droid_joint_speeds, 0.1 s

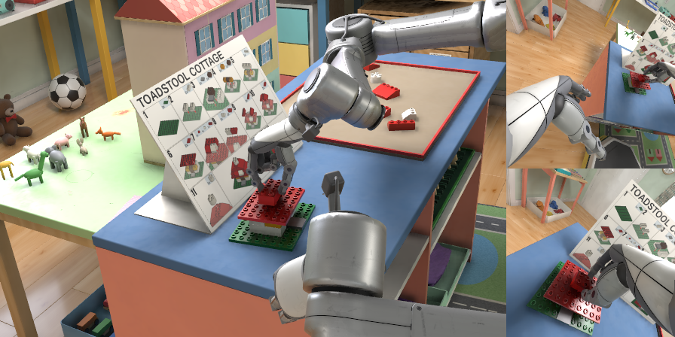R joints 70 43 -71 116 43 -103 109, 649 -109 87, 1 -2 -100, 89 -45 1, 13, tips 16 32 134, 19 73 135, 7 48 68, -11 46 60. L joints 51 69 -41 75 -62 81 -157, 603 299 176, -53 -63 -57, -83 25 50, 104, tips 9 10 133, 25 -112 135, 6 -113 135, -11 -113 131. Torso joints 590. Base. Camera 719 974 716, -3 -88 -48, -100 7 -7

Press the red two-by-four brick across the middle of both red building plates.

[-0.01, -0.01, -0.01, 0.00, -0.01, -0.01, 0.01, 1.00, 0.000, 0.000, 0.000, 0.000, 0.000, 0.000, 0.000, 0.000, 0.000, 0.000, 0.000, 0.000, 0.00, 0.00, 0.00, 0.00, 0.00, 0.00, 0.00, 0.00, 0.000, 0.000, 0.000, 0.000, 0.000, 0.000, 0.000, 0.000, 0.000, 0.000, 0.000, 0.000, 0.000, 0.000, 0.000, 0.00]
